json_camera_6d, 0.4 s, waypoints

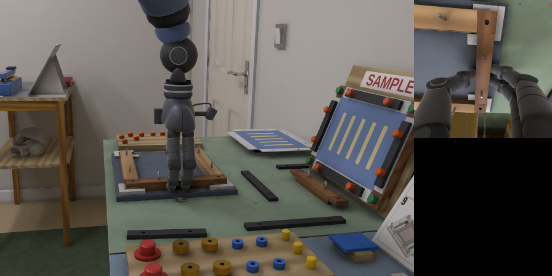R -66 87 954, -3 97 22, 24 22 -94, 25, tips 0 -25 176, 15 23 178, -15 23 178. Base. Camera 339, 3 -97 -23
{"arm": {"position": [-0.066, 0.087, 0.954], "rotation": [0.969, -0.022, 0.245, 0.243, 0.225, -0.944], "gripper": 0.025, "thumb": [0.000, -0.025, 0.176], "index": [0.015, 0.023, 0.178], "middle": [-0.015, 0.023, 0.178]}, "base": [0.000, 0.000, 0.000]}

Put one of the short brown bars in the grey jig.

{"arm": {"position": [-0.066, 0.086, 0.954], "rotation": [0.970, -0.022, 0.244, 0.242, 0.225, -0.944], "gripper": 0.035, "thumb": [0.000, -0.030, 0.176], "index": [0.015, 0.029, 0.178], "middle": [-0.015, 0.028, 0.178]}, "base": [0.000, 0.000, 0.001]}
